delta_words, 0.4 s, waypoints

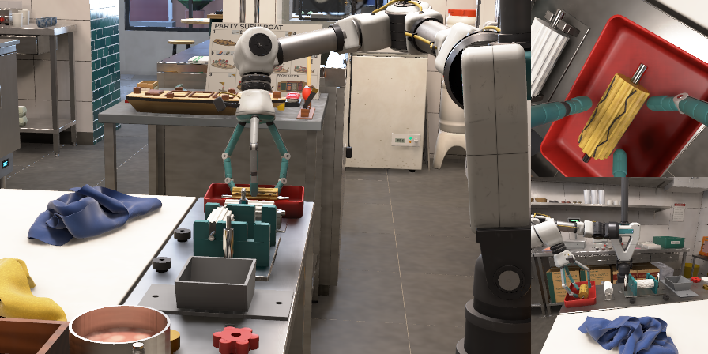R -13 426 1689, 1 94 -34, 4 34 94, 67, tips 0 -40 199, 35 20 199, -34 20 200. Base. Camera 1309, 0 23 97, 100 -2 0

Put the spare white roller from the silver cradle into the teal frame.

R left 3 up 50 near 41 tipnear 1 cw 2 tipleft 1 open 4t500498500i502501500m498501500 B500500500
